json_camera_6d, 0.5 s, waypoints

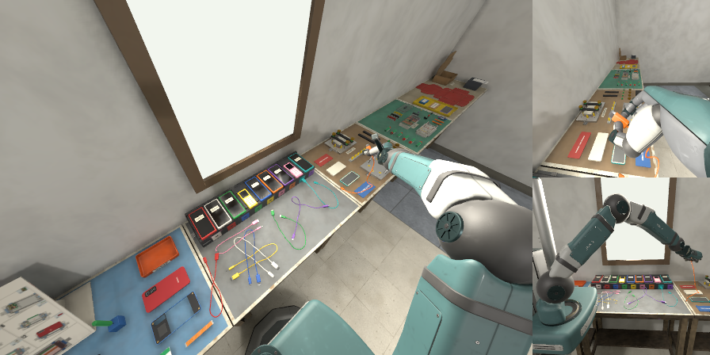R 433 -113 764, -30 -4 95, 89 -35 27, 0, tips 21 38 106, 19 55 107, 7 45 62. Base. Head 52 50. Camera 825, 0 -64 -77
{"arm": {"position": [0.433, -0.113, 0.764], "rotation": [-0.326, -0.934, -0.143, 0.895, -0.354, 0.272], "gripper": 0.000, "thumb": [0.021, 0.038, 0.106], "index": [0.019, 0.055, 0.107], "middle": [0.007, 0.045, 0.062]}, "base": [0.000, 0.000, 0.000], "head": [0.908, 0.873]}

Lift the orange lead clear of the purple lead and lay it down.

{"arm": {"position": [0.397, -0.008, 0.781], "rotation": [-0.335, -0.931, -0.145, 0.889, -0.363, 0.280], "gripper": 0.000, "thumb": [0.022, 0.052, 0.097], "index": [0.022, 0.041, 0.098], "middle": [0.007, 0.045, 0.062]}, "base": [0.000, 0.000, 0.000], "head": [0.908, 0.873]}
